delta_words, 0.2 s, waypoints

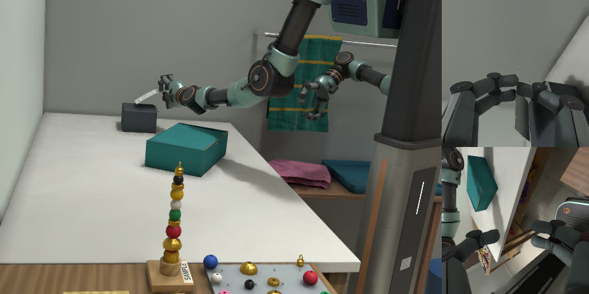R 308 334 1768, -59 63 -51, 48 77 41, 40, tips 0 -29 130, 12 28 131, -12 28 131. L -162 332 1865, -52 6 85, 16 99 3, 0, tips 0 8 129, 12 -4 130, -12 -4 130. Base. Camera 1270, 3 27 96, 99 -11 0

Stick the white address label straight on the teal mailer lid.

R right 0 open 1t500500500i500500500m500500500 L left 8 up 18 away 36 tipleft 2t500493495i500506496m500507496 B500500500
